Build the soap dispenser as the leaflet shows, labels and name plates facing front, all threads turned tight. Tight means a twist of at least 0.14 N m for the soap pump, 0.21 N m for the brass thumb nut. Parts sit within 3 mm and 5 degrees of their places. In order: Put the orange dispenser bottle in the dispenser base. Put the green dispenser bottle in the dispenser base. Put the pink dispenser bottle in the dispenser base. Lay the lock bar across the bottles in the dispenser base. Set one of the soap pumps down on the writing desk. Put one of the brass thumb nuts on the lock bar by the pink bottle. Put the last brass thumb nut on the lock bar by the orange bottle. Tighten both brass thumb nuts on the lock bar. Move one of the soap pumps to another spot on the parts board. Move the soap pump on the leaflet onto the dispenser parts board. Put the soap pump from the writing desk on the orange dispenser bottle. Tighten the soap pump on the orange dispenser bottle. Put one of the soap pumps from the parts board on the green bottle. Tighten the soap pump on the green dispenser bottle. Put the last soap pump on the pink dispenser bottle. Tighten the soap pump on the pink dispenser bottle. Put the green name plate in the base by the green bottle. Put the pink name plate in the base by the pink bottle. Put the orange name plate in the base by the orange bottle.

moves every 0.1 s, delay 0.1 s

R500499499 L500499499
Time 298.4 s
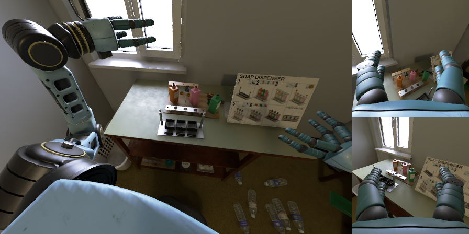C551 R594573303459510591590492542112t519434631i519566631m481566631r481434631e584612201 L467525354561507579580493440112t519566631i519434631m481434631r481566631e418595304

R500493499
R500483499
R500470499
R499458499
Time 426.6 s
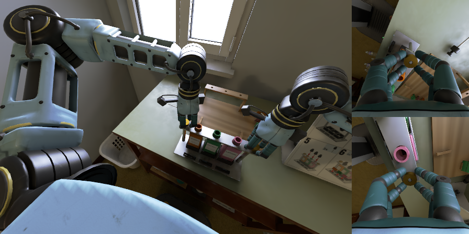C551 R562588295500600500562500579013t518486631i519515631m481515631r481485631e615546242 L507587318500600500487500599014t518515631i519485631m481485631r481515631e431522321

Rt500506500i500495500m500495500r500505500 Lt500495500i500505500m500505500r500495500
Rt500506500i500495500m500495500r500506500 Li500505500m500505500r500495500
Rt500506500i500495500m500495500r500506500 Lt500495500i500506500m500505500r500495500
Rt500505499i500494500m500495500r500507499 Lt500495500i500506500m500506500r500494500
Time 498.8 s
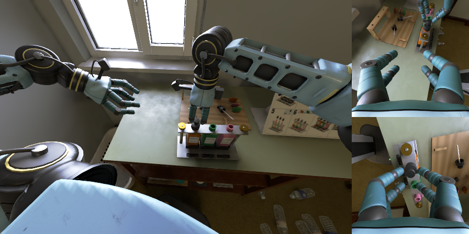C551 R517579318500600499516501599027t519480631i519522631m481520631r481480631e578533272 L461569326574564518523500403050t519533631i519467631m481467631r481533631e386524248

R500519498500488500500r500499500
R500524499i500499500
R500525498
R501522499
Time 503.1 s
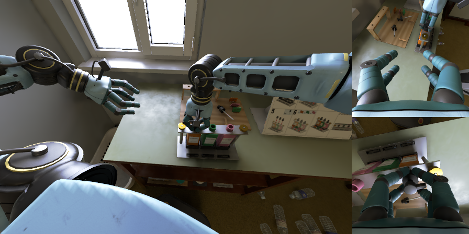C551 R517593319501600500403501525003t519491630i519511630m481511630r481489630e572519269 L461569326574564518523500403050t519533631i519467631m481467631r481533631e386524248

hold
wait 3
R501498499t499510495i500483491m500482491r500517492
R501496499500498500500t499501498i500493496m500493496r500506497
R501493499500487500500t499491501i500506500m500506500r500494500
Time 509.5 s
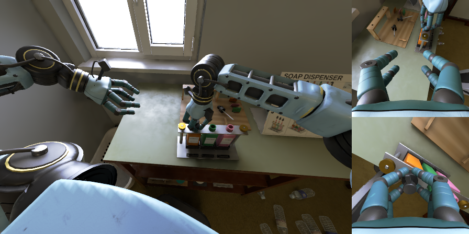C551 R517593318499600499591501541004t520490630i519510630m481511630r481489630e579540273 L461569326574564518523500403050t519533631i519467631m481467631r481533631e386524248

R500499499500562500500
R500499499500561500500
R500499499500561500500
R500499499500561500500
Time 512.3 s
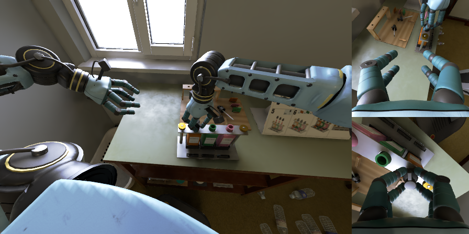C551 R518589319500600501416501445015t520485630i519516631m481516631r481484630e578529271 L461569326574564518523500403050t519533631i519467631m481467631r481533631e386524248

R500482498500457500500i500503500
R500494499500443500500t500499501
R501499499500439499500
R500500499500437500500
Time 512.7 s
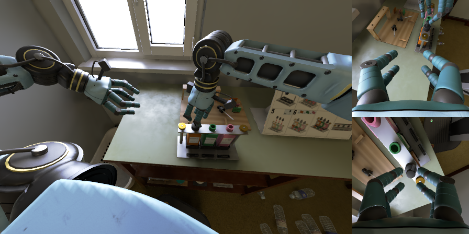C551 R518581319500600501448501415027t519478630i519522631m481521631r481479631e578528271 L461569326574564518523500403050t519533631i519467631m481467631r481533631e386524248

R500500498500437500500
R500500498500437500500
R501501499501441500500
R501509499501459500500
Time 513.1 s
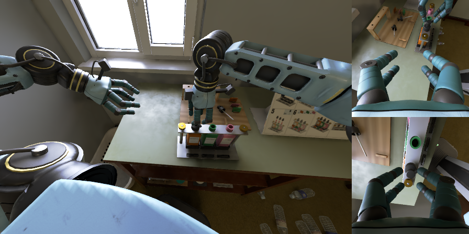C551 R517581319499600500523501403027t519478631i519522631m481521631r481479631e578531272 L461569326574564518523500403050t519533631i519467631m481467631r481533631e386524248

R501519499
R500530498500494500500
R500534498
R500525499
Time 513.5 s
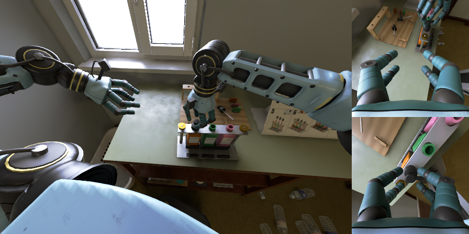C551 R517587319499600501557501418027t519478631i519522631m481521631r481479631e579535272 L461569326574564518523500403050t519533631i519467631m481467631r481533631e386524248

R501512499
hold
hold
hold
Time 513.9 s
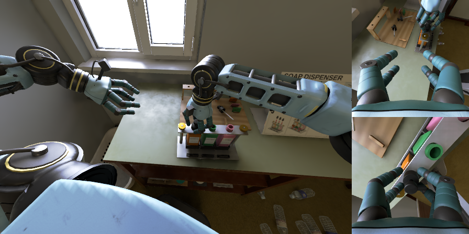C551 R517593319499600500557501418027t519478631i519522631m481521631r481479631e580538273 L461569326574564518523500403050t519533631i519467631m481467631r481533631e386524248

Rt500505500i500496501m500496501r500504501
R500500498
Rt500506500i500496500m500495500r500504500
Rt500506500i500494500m500494500r500505500
Rt500506500i500494500m500494500r500506500
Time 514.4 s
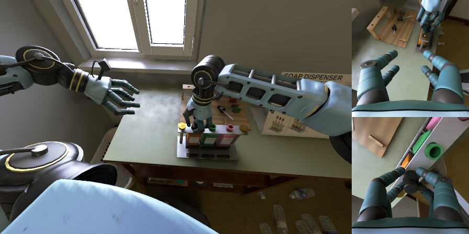C551 R517593319499600501557501418019t519483631i519518631m481518632r481482631e580538273 L461569326574564518523500403050t519533631i519467631m481467631r481533631e386524248

Rt500506500i500495500m500494500
Rt500501500i500499500m500499500r500505500
Rt500504498i500494498m500494498r500505498
Rt500510495i500485493m500485493r500513494
Rt500514493i500479490m500478489r500519490
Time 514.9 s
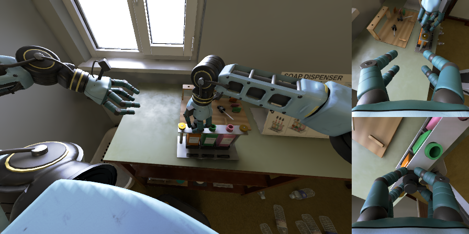C551 R517593319499600501557501418011t519487632i519515632m481514632r481487632e580538273 L461569326574564518523500403050t519533631i519467631m481467631r481533631e386524248

R501499499500501500500t500510495i500483492m500483492r500515493
R501499499500506500500t499509496i500484493m500485493
R501499499500512500500
R501499498500516500500
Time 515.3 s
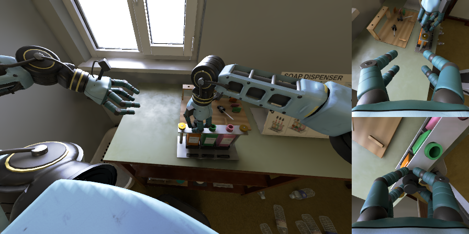C551 R517594319499600500555501416007t520490630i519513631m481512631r481489630e580538273 L461569326574564518523500403050t519533631i519467631m481467631r481533631e386524248

R501499498501518500500
R500499499501518500500e499494499
R500499499500518500500
R500499499500518500500
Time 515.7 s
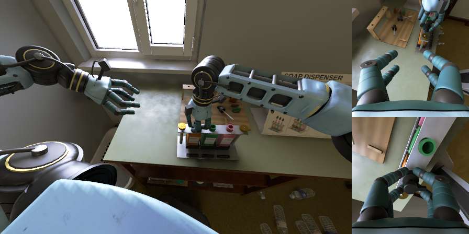C551 R517594318499600501536501407007t519489630i519513631m481512631r481489630e580537273 L461569326574564518523500403050t519533631i519467631m481467631r481533631e386524248

R501499499500518500500
R501499499500518500500t499511496i500483493m500482492r500516493
R501499499500518500500t499512495i500481491m500480490r500518491
R501499499500518500500t500514494i500479490m500478489r500520490
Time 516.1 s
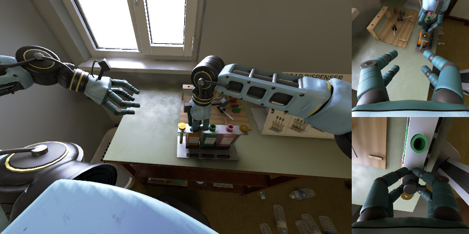C551 R517594319499600501515501401007t519489630i519512630m481512631r481489630e579536272 L461569326574564518523500403050t519533631i519467631m481467631r481533631e386524248

R500499499500518500500i500480490
R500499499500518500500
R501499499501517500500t499512494
R501499499501512500500
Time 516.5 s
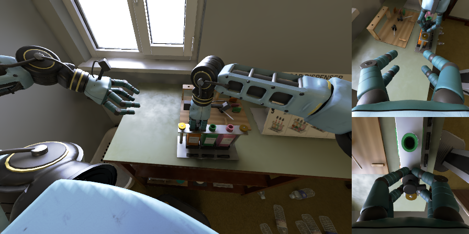C551 R517594319500600501493501400003t520491630i519510630m481511630r481490630e579535272 L461569326574564518523500403050t519533631i519467631m481467631r481533631e386524248

hold
R501498499500502500500
hold
hold
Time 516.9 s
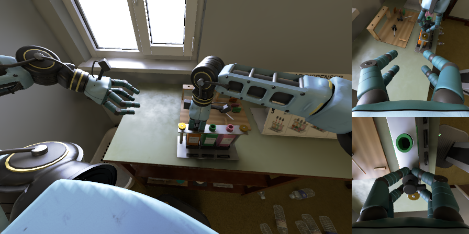C551 R518594319500600501483501402003t520491630i519510630m481511630r481490630e579535272 L461569326574564518523500403050t519533631i519467631m481467631r481533631e386524248

R501499499500498500500
R501499499500495500500t499506497i500488494m500486494r500512494
R501499499500495500500t499495500i500501499m500500499r500499499
R501499499500495500500t499488502i500510501m500509501r500490501
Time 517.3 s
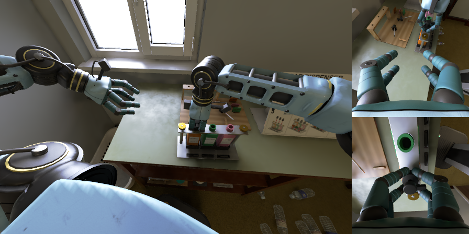C551 R518594319499600501487501401004t520491630i519511630m481511630r481489630e579535272 L461569326574564518523500403050t519533631i519467631m481467631r481533631e386524248

R500499499501492500500t499488502i500511501m500511501r500489501
R500499499501489500500t499489501i500512501m500511500r500489501
R500499498500490500500t500496500m500508500r500494500
Ri500502500m500502500r500498500
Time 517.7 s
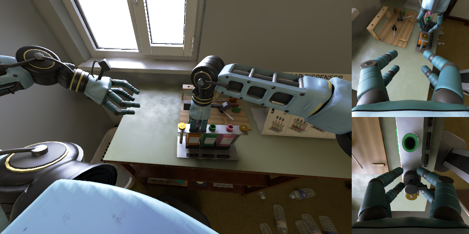C551 R517594319499600501497501400028t519478631i519522631m481522631r481478631e579535272 L461569326574564518523500403050t519533631i519467631m481467631r481533631e386524248

Rt500501500i500499500m500499500r500501500
Rr500501500
hold
R500498499r500499500
R500489498
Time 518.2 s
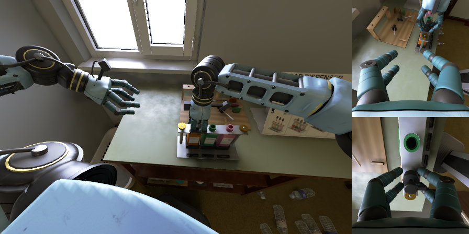C551 R517593319499600501500501400028t519478631i519522631m481522631r481478631e579535272 L461569326574564518523500403050t519533631i519467631m481467631r481533631e386524248

R501479499
R502469504502499501500
R503465513504498502500t500499500
R506473528508495504500
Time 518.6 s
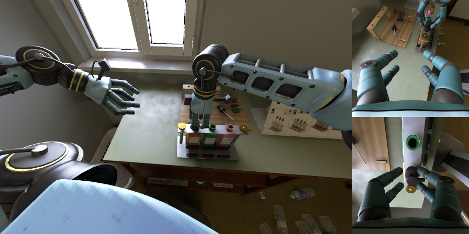C551 R518586320499600502501502400028t519478631i519522631m481522631r481477631e579533272 L461569326574564518523500403050t519533631i519467631m481467631r481533631e386524248

R509485543513491506500
R512496552516489507500
R513500556517489508500
R513504556517489508500i500501500
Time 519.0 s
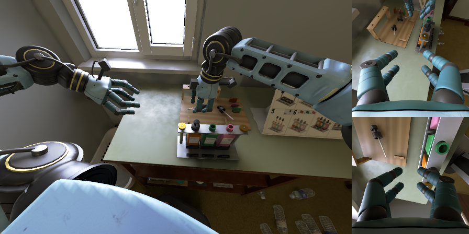C551 R520580336490598515510516402028t519477631i519522631m481522631r481477631e579533272 L461569326574564518524500403050t519533631i519467631m481467631r481533631e386524248

R512511553516489508500
R510526543514491507500
R508541534512494505500
R507551526510495504500
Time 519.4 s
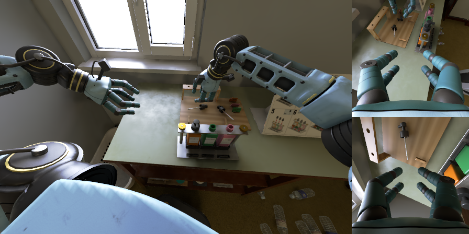C551 R524586354478593529520534408029t519477631i519523631m481522631r481477631e578539274 L461569326574564518524500403050t519533631i519467631m481467631r481533631e386524248

R506553523508496503500
R505551520507496503500
R504546518507496503500
R504537514506497502500
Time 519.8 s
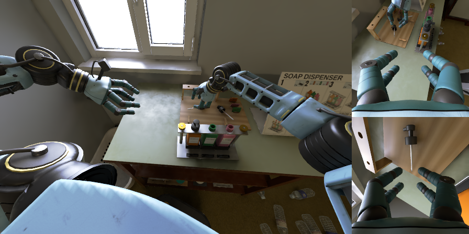C551 R525604363472589536523542412029t519477631i519523631m481522631r481477631e577551275 L461569326574564518524500403050t519533631i519467631m481467631r481533631e386524248

R503527510505498502500
R501516505
R501507501
hold
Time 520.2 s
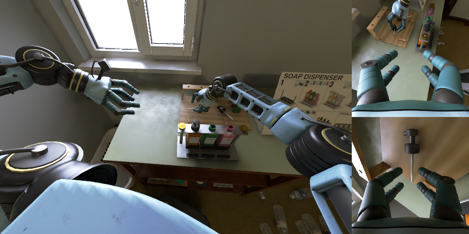C551 R526613367469587539524547415029t519477631i519523631m481522631r481477631e574558275 L461569326574564518524500403050t519533631i519467631m481467631r481533631e386524248

hold
hold
R498506501t500505500i500495500m500496500r500505500
R496513503
R495517505t500502500i500498500m500499500r500502500
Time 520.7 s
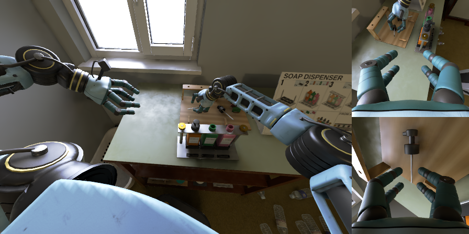C551 R526614367470587540524547415028t519478631i519522631m481521631r481478631e574558275 L461569326574564518523500403050t519533631i519467631m481467631r481533631e386524248

R495517505t500504498i500493498m500493498r500506498
R496514504t500501500i500499500m500499500r500501500
R497511502500501500500t500505499i500494498m500494498r500506498
Rt500507498i500490497m500490497r500511497
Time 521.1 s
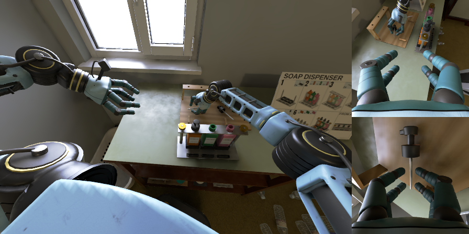C551 R524620369469587539524547415017t519483630i519516630m481516630r481483630e568562276 L461569326574564518524500403050t519533631i519467631m481467631r481533631e386524248

R500502500t500499501i500501501m500501501r500499501
hold
hold
Rt500498500
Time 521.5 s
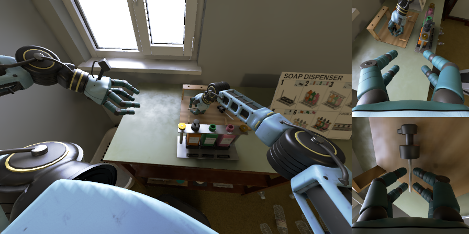C551 R523622370470587539524547415014t519484631i519514630m481514630r481486630e566562277 L461569326574564518523500403050t519533631i519467631m481467631r481533631e386524248

Rt500506500i500495500m500496500r500504500
Rt500506500i500495500
R501498498i500495500m500495500r500505500
Rt500506500i500495500m500496500r500505500
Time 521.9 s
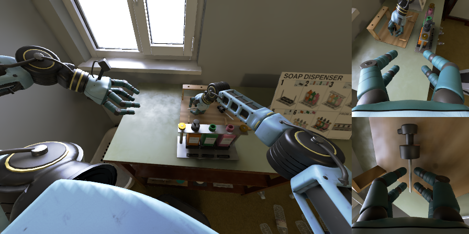C551 R523622370470587539524547415010t519487631i519513631m481514631r481486631e566562277 L461569326574564518523500403050t519533631i519467631m481467631r481533631e386524248

Rt500506500i500495500m500496500r500504500
Rt500506500i500495500m500495500r500505500
Rt500500499i500500499m500495500r500505500
Rt500503499i500497499m500499500r500501500
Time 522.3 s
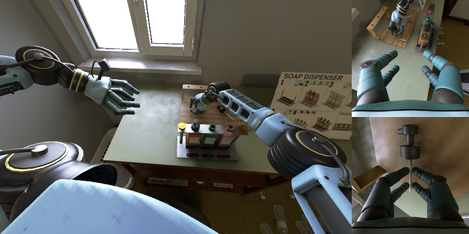C551 R524622369470587540524547415002t519492632i519510632m481510631r481490631e567562277 L461569326574564518523500403050t519533631i519467631m481467631r481533631e386524248

Rt500508496i500490495m500492496r500507496
Rt500512495i500482492m500485492r500515492
R500497498t500514493i500478489m500480489r500519489 Lt500495500i500505500m500505500r500495500
R500488497m500482490r500518490
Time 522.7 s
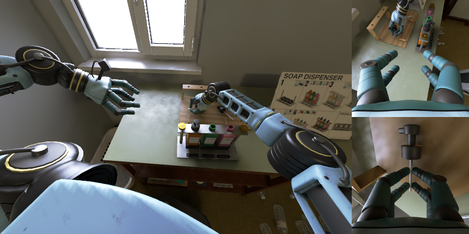C551 R524622369470587539524547415001t519493631i519510631m481509631r481492631e567562276 L461569326574564518523500403050t519533631i519467631m481467631r481533631e386524248

R501477495501498499500 Lt500495500i500505500m500505500r500495500
R503470489503489496500i500480490r500517491 Lt500495500i500505500m500505500r500495500
R505468481505478492500 L502499499499499501500t500497499i500505499r500496499
R507468474506470488500 L507495501496495504500t500493499i500511498m500511498r500489498e502494509
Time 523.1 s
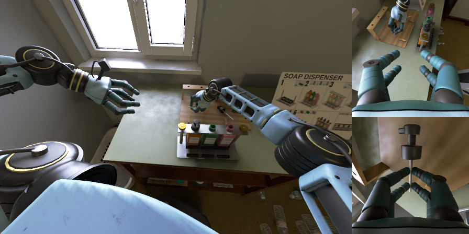C551 R524616368470587540528548417000t519493631i519509631m481508631r481492630e571559276 L461569326574564518523500403039t519527631i519472631m481473631r481528631e386524248

R508467470507466487500 L515491503491490508500t500498499i500503499m500503499r500497499e505485517
R508467469508464487500 L526486503485484514500t500501501i500499501m500499501r500501501e510474529
R508467468508464487500 L535482502480478518500i500496501m500496501e516467543
R508467468510464489500 L541478503476474520500e527458552
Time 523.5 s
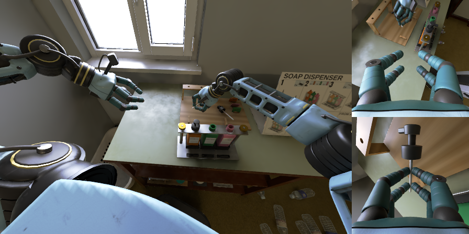C551 R526604359468588536564548439000t519493631i519509631m481508630r481492630e583553273 L465567327566573518534493406029t519524630i519478630m481478630r481522630e388519253

R508467468511464490500 L543477504474472520500e539456559
R508468468513463492500 L545477505471471517500e546462564
R508467468513463494500 L545477505469471514500e549473564
R508468468514463496500 L544478506467471510500e547486562
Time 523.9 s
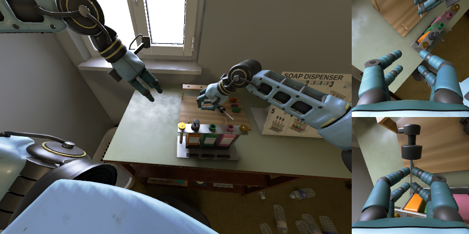C551 R529592348465587534588543480000t519493631i519509631m481508630r481492630e593548267 L479560329540591509566478428034t519526631i519475631m481475631r481525631e400503273

R508467468515464497500 L544478506466471507500e545498559
R508467468515464499500 L543479506465471503500e539509556
R508467468515464501500 L542479506464471500500e533518552
R508468468514464503500 L541480507464471497500e525525547
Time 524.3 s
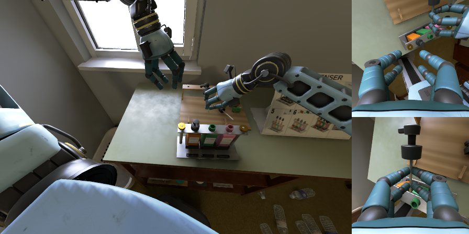C551 R531581336454583532588538528000t519493631i519509631m481508630r481492630e602547259 L495552331531593482588465469034t519526631i519475631m481475631r481525631e416500295

R508468469514464505500 L540480507465472494500e521524537
R508469471513465506500 L536482506467473492500
R507472473512468506500 L532486503471476492500
R505477478510474505500 L526493499480483494500e507511512
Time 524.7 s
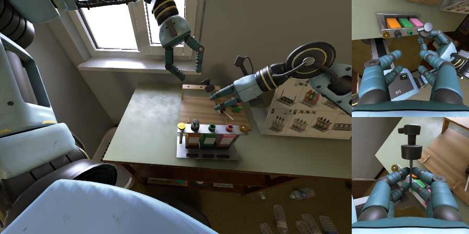C551 R534569325438575522565533568000t519493631i519509631m481508630r481492630e608550252 L510545333546578458589457518034t519526631i519475631m481475631r481525631e424507308

R504484483507481503500 L520501496489490496500e503511511
R502490490504488502500 L511503496495496498500e501509508
hold
hold
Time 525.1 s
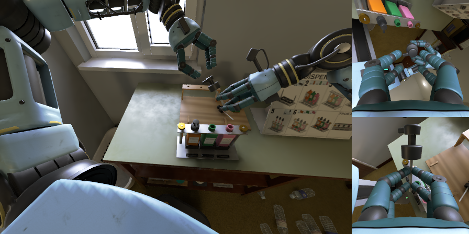C551 R535562319431571513544527586000t519493631i519509631m481508630r481492630e610551250 L518544333557567452582458539034t519526631i519475631m481475631r481525631e425511312

hold
R500500499
hold
Rt500512495
R500500500
Ri500479489
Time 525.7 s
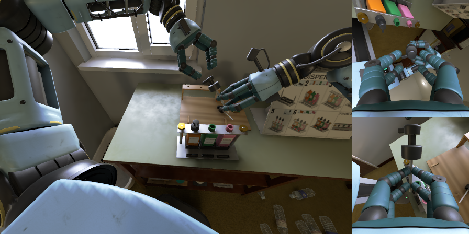C551 R535562319430570511542528586000t519493631i519509631m481508630r481492630e610551251 L518544333557567452582458540034t519526631i519475631m481475631r481525631e425511312

hold
hold
L502501498497497503500
L504503498493494506500
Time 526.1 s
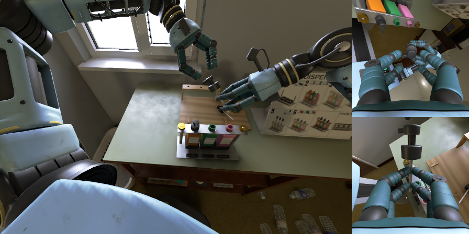C551 R535562319430570511542528586000t519493631i519509631m481508630r481492630e609551251 L518544333557567452582458540034t519526631i519475631m481475631r481525631e425511312

L506505498489490510500e510502505
L507507497486488513500e511504506
L508509496487488512500e511503506
L510510494489490510500e509504506
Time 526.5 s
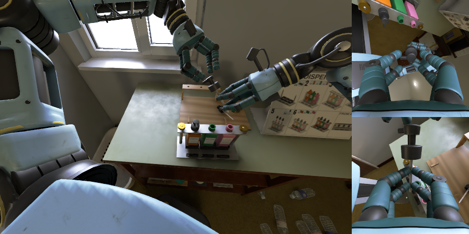C551 R535562319430570512542528586000t519493631i519509631m481508630r481492630e609551251 L520546332555567449580476554034t519526631i519475631m481475631r481525631e428511313

L511513491494494506500e506507507
L512514488497497503500e504507506
L511514488
L509510490
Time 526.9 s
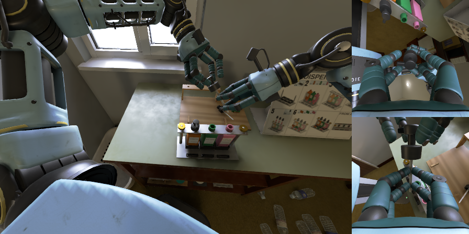C551 R535562319430570511542528586000t519493631i519509631m481508630r481492630e609551251 L524551329553567448577486562034t519526631i519475631m481475631r481525631e430513315

L505506493
hold
hold
hold
